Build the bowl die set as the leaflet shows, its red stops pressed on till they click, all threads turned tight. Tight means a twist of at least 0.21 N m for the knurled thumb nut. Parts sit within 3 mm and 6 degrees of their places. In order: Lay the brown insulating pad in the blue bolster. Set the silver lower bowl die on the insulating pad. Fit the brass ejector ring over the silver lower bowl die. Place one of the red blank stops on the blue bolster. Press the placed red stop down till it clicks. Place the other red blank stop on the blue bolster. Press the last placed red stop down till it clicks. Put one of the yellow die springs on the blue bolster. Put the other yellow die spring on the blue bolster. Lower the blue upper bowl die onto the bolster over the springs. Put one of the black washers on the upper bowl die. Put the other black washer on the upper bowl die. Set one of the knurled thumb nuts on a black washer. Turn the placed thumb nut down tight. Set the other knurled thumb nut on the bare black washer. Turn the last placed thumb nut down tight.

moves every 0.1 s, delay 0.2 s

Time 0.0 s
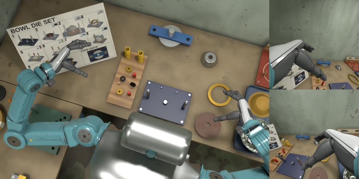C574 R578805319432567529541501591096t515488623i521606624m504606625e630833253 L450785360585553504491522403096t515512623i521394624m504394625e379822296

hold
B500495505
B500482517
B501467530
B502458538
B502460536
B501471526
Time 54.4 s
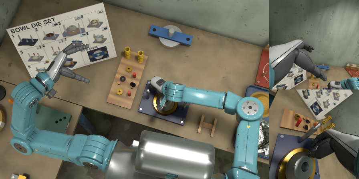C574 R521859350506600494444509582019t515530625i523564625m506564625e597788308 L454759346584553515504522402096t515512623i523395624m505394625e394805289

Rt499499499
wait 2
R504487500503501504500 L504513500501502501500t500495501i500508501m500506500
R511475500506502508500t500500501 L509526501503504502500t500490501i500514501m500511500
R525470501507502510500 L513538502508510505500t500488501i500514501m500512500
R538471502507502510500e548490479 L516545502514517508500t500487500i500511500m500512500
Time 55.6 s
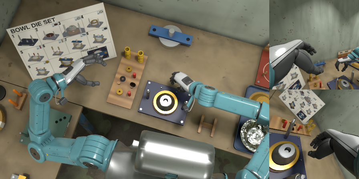C574 R543841352485598511449483584019t515530625i523564625m506564625e624783295 L463788347578563502466545417058t515491624i524419626m506416625e404824283

R552483492506503509500 L518551502519523511500t500491500i500506500m500505500
R550481487506504505500 L518551502518522511500t500498500i500503500m501505500
R548481482505505501500 L518551502518522512500t500497500
R545481476505506500500 L517551502519523512500i500503499
R542481472505506499500e517488445 L517550501519523511500t501488497i499507498m500506498
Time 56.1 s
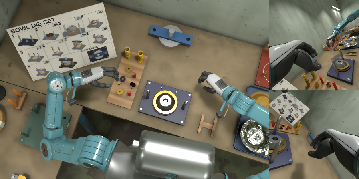C574 R571831348473593524457466584019t515530625i523564625m506564625e644781270 L473816347563577496429556458034t515478624i524430626m506428625e413832284

R539481468505506499500 L517548500516520510500t500498500i500501500m500501500
R537482465504505499500 L515544500513516508500i500498500
R537485462504505499500 L512535501509510505500i501496501
R536487462505506500500 L508525501505505503500
R533496464505506500500 L504514500
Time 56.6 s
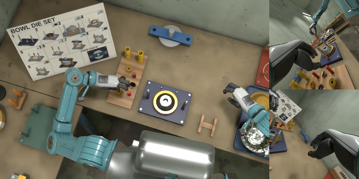C574 R592821332477591535465459584019t515530625i523564625m506564625e652776239 L481842348548587500413548502028t515474624i523432625m507431625e418835289

R530507469504506499500
R520517480504506499500
R508521492504505499500e494511485 Le500501500
R500514498503503500500e498509496
R499504500e499504499
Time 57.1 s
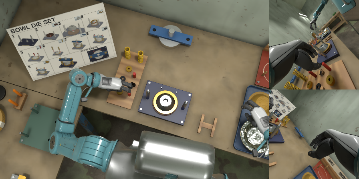C574 R607823317482587546474451583019t515530625i523564625m506564625e647778210 L482847348547588501412547506030t515476624i524431625m507431625e420836288

hold
hold
hold
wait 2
L505505500500500510500
L511511501499500520500
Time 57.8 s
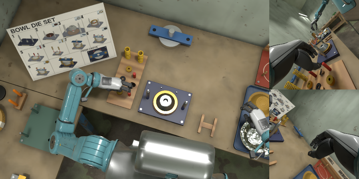C574 R607825317483586548476449583019t515530625i523564625m506564625e647781208 L482847348547588501412547506030t515476624i524431625m507431625e420837288

L513513501499500525500
L512514501500500526500
L510518501500500522500
L508521500500500516500
L505520500500500508500
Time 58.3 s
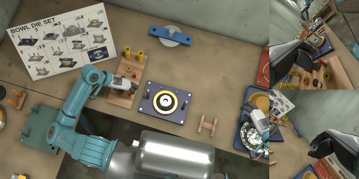C574 R607825317483586548476450583019t515530625i523564625m506564625e647781208 L486852348515599500401515506030t515476624i524431625m507431625e418832298

L502516500
L500510500500500500500
hold
hold
hold
